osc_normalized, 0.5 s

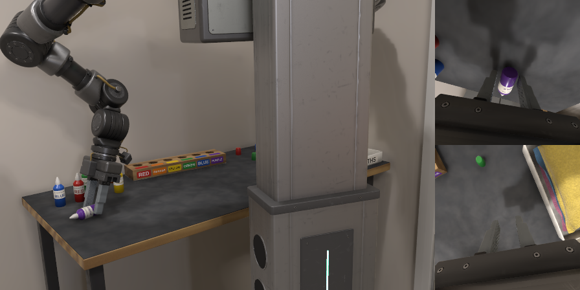R 454 -221 128, 21 1 -98, 7 -100 0, 30. L 288 387 22, -17 30 -94, -87 -49 0, 38. Base. Camera -845 392 425, 93 -27 -23, -29 -96 -4

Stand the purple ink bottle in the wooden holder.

[0.000, 0.000, 0.000, 0.000, 0.000, 0.000, 0.45, -0.015, 0.025, 0.011, -0.197, -0.108, 0.003, 0.31, 0.000, 0.000, 0.000]
